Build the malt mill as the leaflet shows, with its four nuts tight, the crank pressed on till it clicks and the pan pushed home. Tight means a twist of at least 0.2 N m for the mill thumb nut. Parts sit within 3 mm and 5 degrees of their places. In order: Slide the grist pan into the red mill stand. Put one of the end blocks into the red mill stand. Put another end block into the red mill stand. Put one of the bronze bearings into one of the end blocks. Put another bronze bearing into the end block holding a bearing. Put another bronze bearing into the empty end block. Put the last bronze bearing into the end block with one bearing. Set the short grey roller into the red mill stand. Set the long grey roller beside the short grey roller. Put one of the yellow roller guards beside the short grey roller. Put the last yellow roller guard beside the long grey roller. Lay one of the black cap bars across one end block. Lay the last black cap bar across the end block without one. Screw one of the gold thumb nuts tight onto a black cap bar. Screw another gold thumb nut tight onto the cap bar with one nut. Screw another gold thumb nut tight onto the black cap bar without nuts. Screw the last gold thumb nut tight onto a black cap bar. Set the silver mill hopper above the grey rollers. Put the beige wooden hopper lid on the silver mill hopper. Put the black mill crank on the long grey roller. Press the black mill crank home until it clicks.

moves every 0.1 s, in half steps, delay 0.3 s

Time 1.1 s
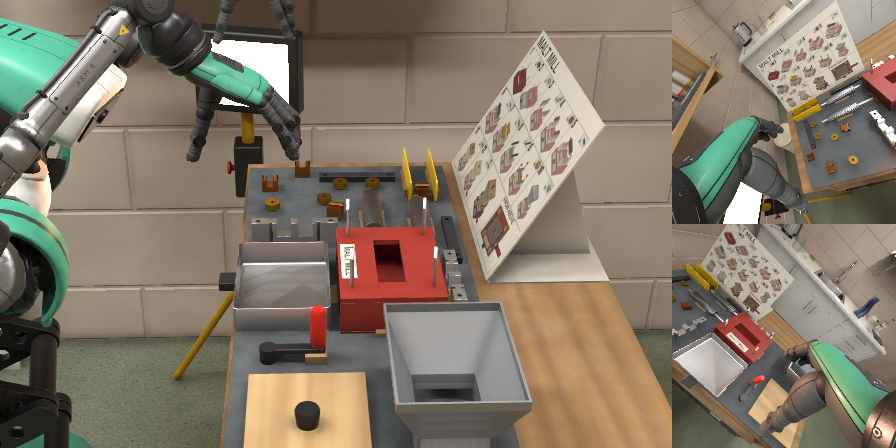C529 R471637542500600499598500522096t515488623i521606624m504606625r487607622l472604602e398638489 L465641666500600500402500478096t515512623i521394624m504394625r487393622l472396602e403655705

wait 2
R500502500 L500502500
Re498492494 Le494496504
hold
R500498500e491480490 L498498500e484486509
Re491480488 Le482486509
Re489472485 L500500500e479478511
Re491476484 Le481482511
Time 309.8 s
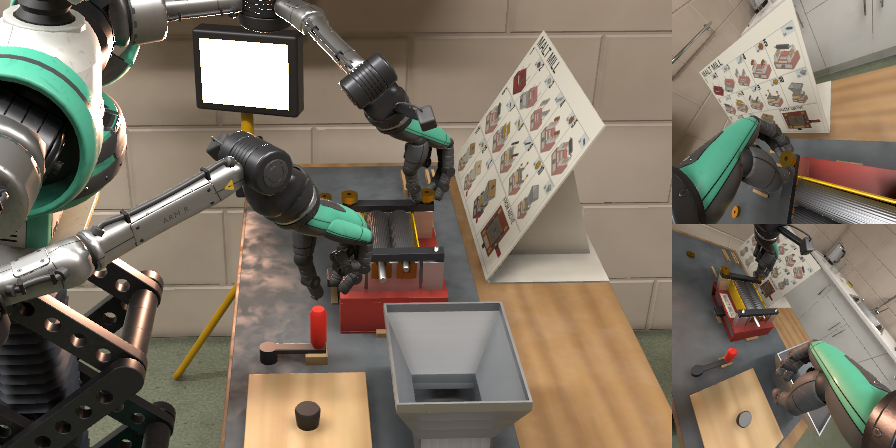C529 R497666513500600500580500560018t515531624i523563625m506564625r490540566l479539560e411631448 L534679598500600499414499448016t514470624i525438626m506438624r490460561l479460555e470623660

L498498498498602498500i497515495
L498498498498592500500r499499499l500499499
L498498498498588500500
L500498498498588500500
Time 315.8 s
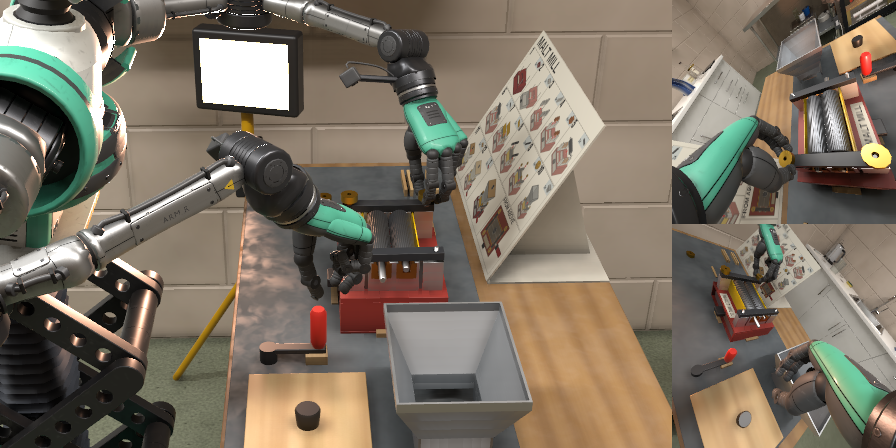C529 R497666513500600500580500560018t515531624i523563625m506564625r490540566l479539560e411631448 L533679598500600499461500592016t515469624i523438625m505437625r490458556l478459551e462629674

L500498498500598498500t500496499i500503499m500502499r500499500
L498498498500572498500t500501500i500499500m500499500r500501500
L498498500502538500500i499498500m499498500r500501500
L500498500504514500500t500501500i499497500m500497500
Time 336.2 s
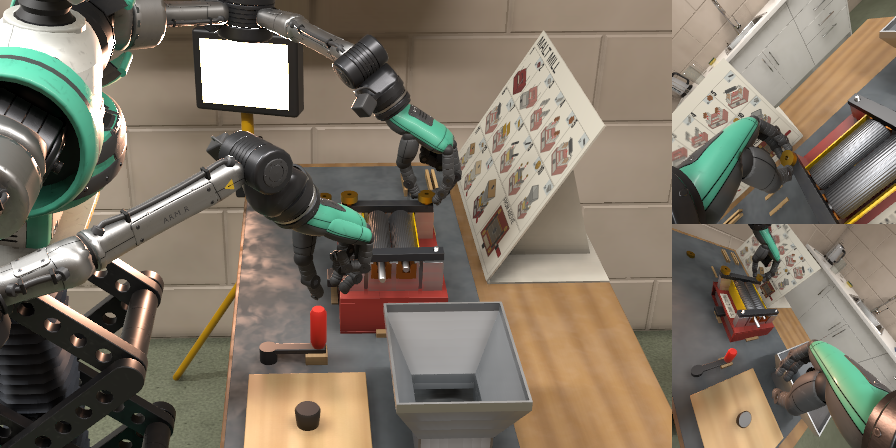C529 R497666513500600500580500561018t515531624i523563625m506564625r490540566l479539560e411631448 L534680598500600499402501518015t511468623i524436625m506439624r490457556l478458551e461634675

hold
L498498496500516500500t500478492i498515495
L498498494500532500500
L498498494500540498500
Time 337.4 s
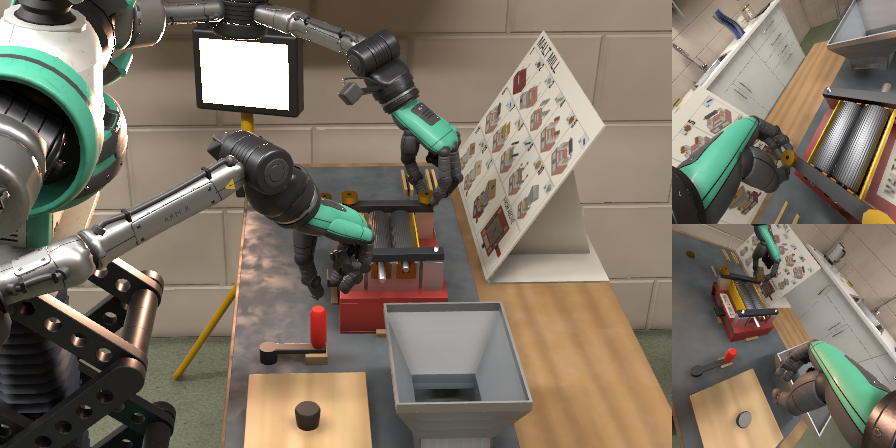C529 R497666513500600500580500560018t515531624i523563625m506564625r490540566l479539560e411631448 L534680599501600498414501550011t508466622i525437625m505441623r490457556l478458551e459634678

Lt502496499i499504499m500501500
Lt499500500i501500500m500499500
Lt500501500i501499500m500498500
Lt500501500i500498500m500498500
L496498494t501502500i500497500m501498500
Lt502506500i500494500m501494500r500501501l500501501
Lt505509501i499495500m501491501r500503503
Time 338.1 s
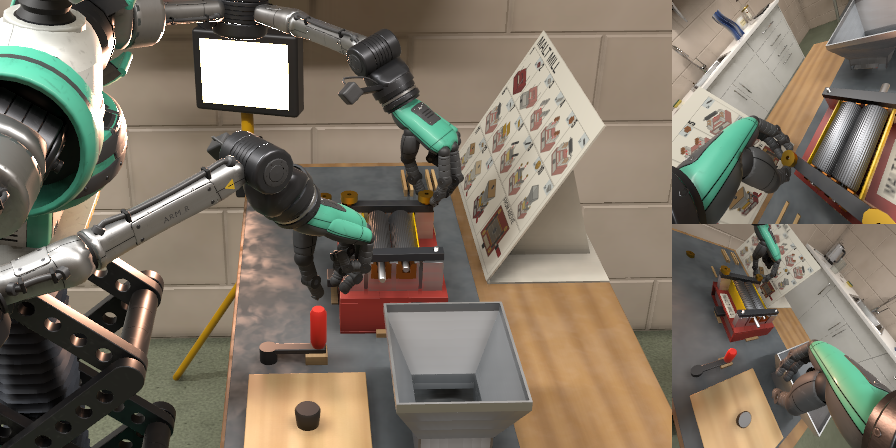C529 R497666513500600500580500560018t515531624i523563625m506564625r490540566l479539560e411631448 L534679599501600498414501551015t507468623i526436625m505440624r490457556l478458551e459634678

Lt508509501m500490501r500502506l500502505
Lt506505501m500495501r500501504l500501504
Lt503501501i499499500r500500503l501502504
Lm500501500r500500502l501501503
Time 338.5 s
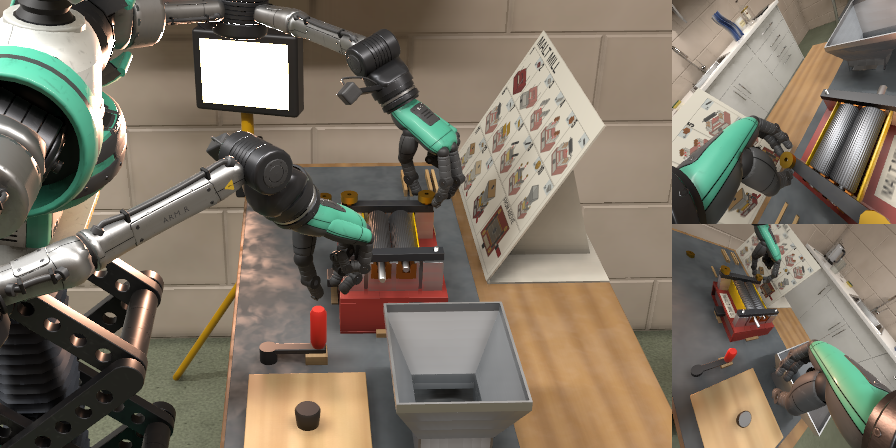C529 R497666512500600500580500560018t515531624i523563625m506564625r490540566l479539560e411631448 L534679598501600498414501551027t509474623i525430625m506433624r490459557l478459552e459634677

Lr500500502
Lt500499500r500500502
Lr500500502l500500502
Lr500500502
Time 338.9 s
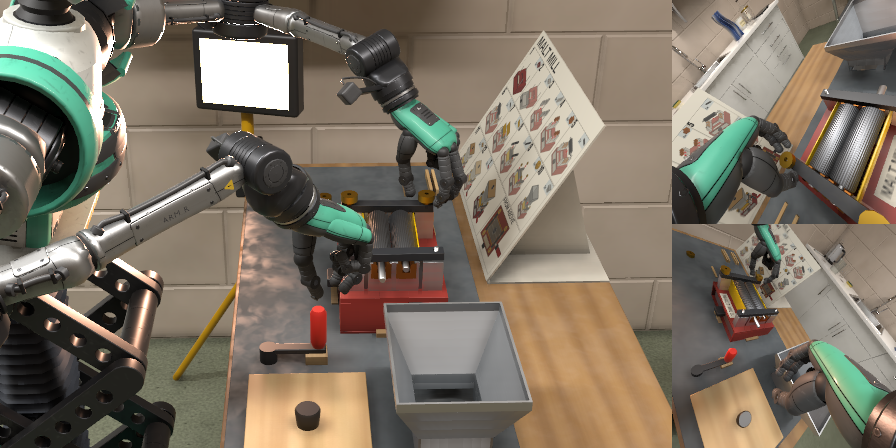C529 R497666512500600500580500560018t515531624i523563625m506564625r490540566l479539560e411631448 L534679598500600498414501551035t515478625i524429626m506428625r490460562l479461557e459634677

L500492500r500500502
L498484500
L498466500
L500454502
L500454502e504476500
L500466500
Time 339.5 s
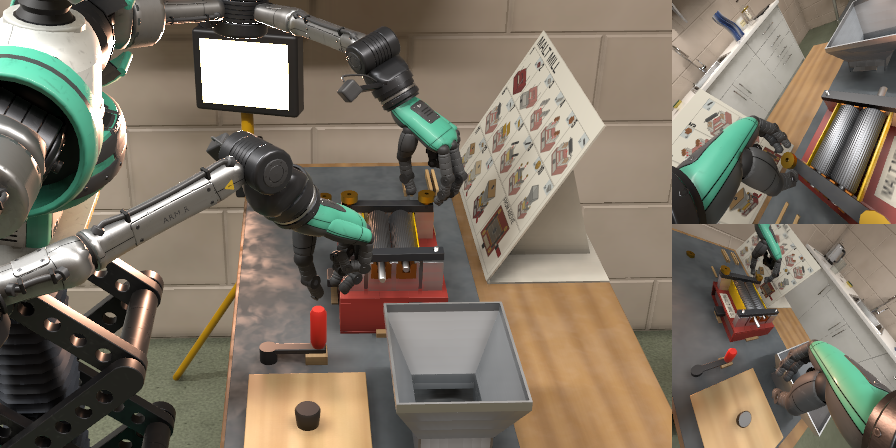C529 R497666513500600500580500560018t515531624i523563625m506564625r490540566l479539560e411631448 L534678598501600498414501551034t515478625i524428626m506428625r490460566l478461560e459633677

L500482500
hold
hold
hold
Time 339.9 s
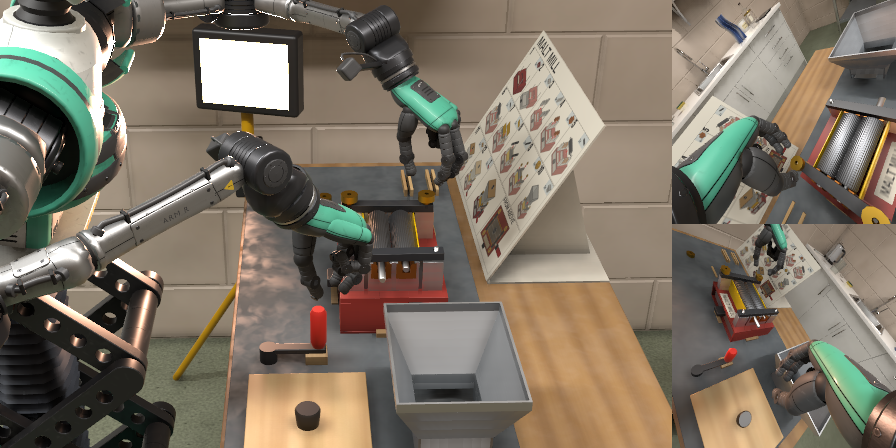C529 R497666512500600500580500560018t515531624i523563625m506564625r490540566l479539560e411632448 L533670598501600498414501551034t515478625i524428626m506428625r490460566l479461560e459630678

B500497500
B500487500
B500474500
B500461500
B500453500
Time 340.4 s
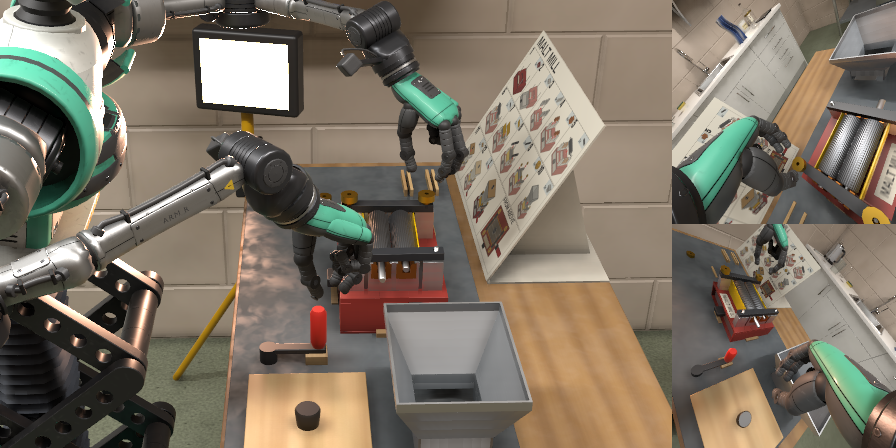C529 R497666512500600500580500560018t515531624i523563625m506564625r490540566l479539560e411632447 L533669598500600498414501551034t515478625i524428626m506428625r490460566l479461560e460629677

B500448500
B500449500
B500453500
B500462500
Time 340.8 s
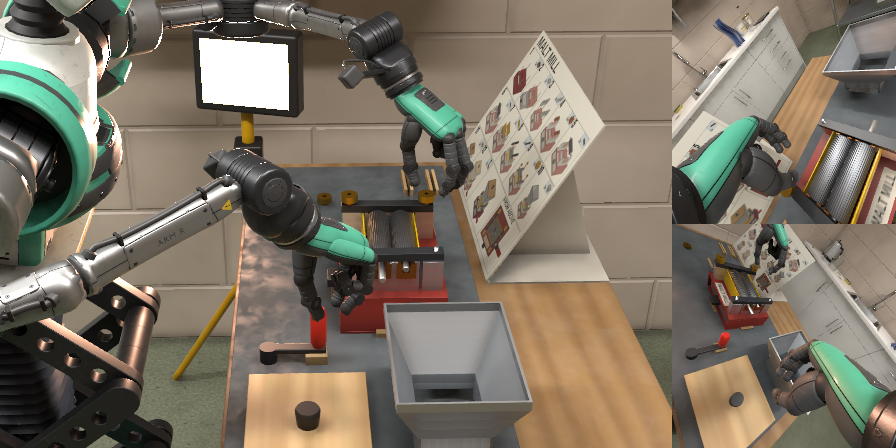C529 R497666498500600500580500560018t515531624i523563625m506564625r490540566l479539560e412631433 L534669583500600498414501551034t515478625i524428626m506428625r490460566l479461560e460629663

B500474500
B500488500
hold
hold
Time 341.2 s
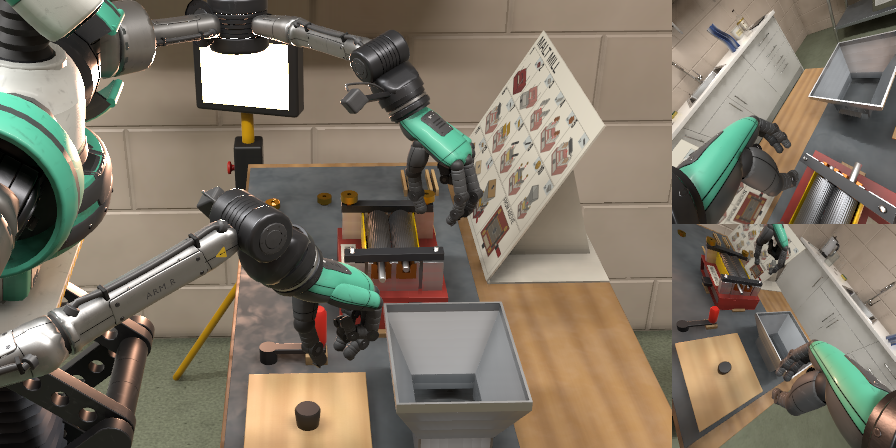C529 R498666478500600501580500560018t515531624i523563625m506564625r490540566l479539560e413632414 L535669564500600499414501551034t515478625i524428626m506428625r490460566l479461560e461629644

hold
hold
hold
hold
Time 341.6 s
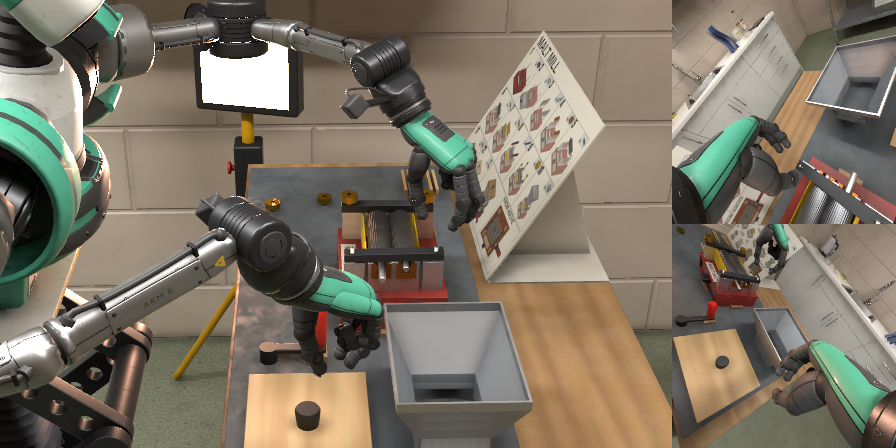C529 R498666476500600500580500560018t515531624i523563625m506564625r490540566l479539560e413632411 L535669562500600498414501551034t515478625i524428626m506428625r490460566l479461560e461629641

hold
hold
hold
hold
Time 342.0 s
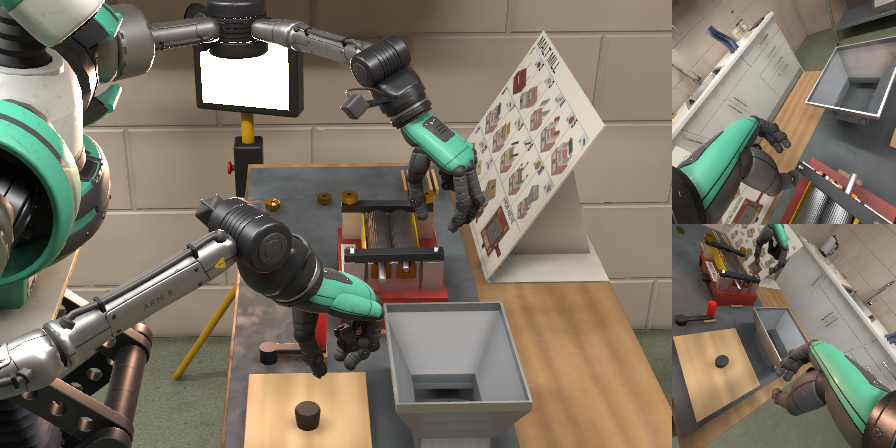C529 R498666476500600500580500560018t515531624i523563625m506564625r490540566l479539560e413632411 L535669561500600498414501551034t515478625i524428626m506428625r490460566l479461560e461629641

L493494512t500503500i500497500m500497500
L486488529500498500500
L472488556500492500500
L460492579500488500500
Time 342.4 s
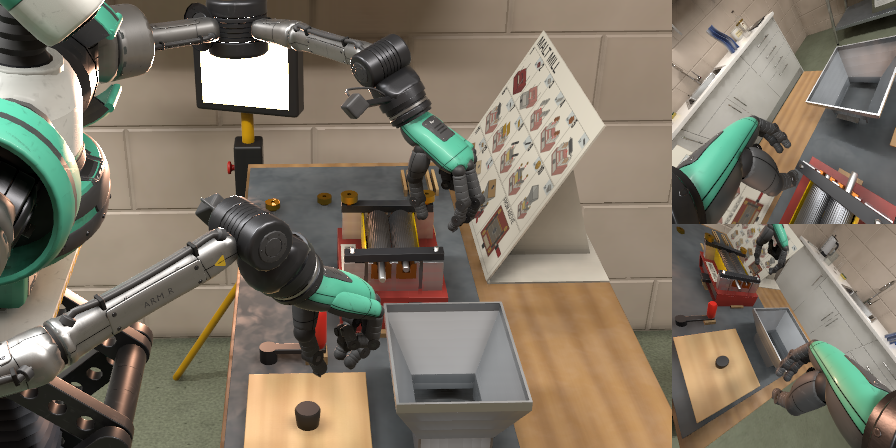C529 R498666476500600500580500560018t515531624i523563625m506564625r490540566l479539560e413632411 L535669561500600498414501551034t515478625i524428626m506428625r490460566l479461560e461629641

L453502595500484500500
L451512599500480502500
L451522599502480502500
L451528599502482502500
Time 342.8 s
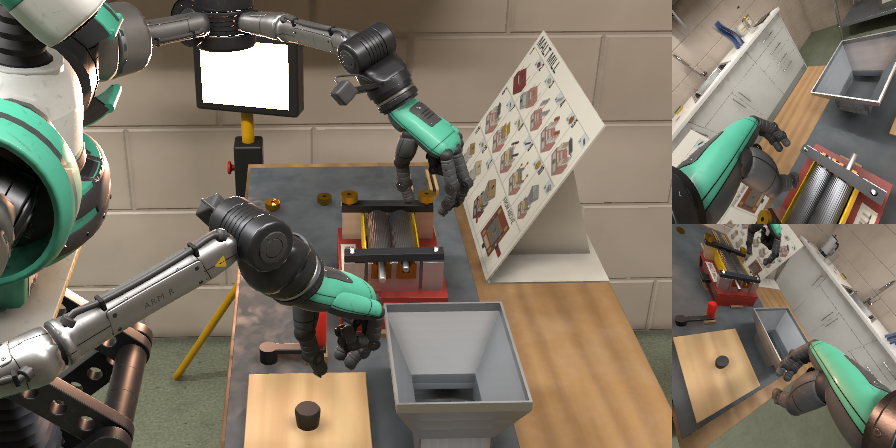C529 R498666476500600500580500560018t515531624i523563625m506564625r490540566l479539560e413632411 L530667572501600498412502547040t515481625i524426626m506425625r490460566l479461560e454629649

L451532599502482502500
L451534599500482502500
L453536597500484502500
L453538595500484500500
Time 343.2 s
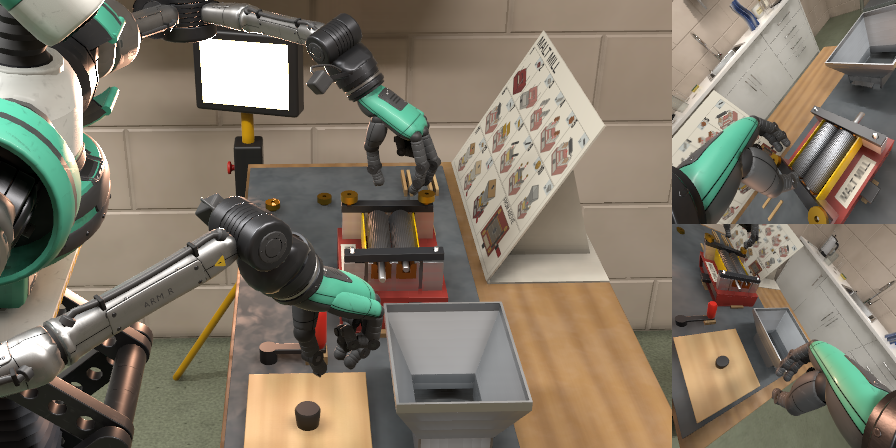C529 R498666476500600500580500560018t515531624i523563625m506564625r490540566l479539560e413632411 L521671592501600499406501535040t515481625i524425626m506425625r490460566l479461560e436629660

L453542595502482500500
L453542595502482502500
L453544595500482502500
L454544593500482502500
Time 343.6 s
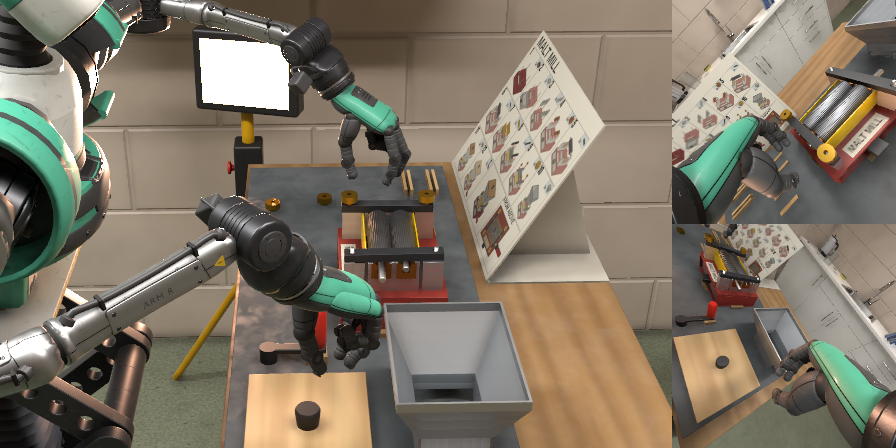C529 R498666476500600500580500560018t515531624i523563625m506564625r490540566l479539560e413632411 L512678613501600499403501523040t515481625i524425626m506425625r490460566l479461560e417627667

L454546593502480500500e438488496
L456548589502478500500
L463548578500482500500
L470548562500486502500
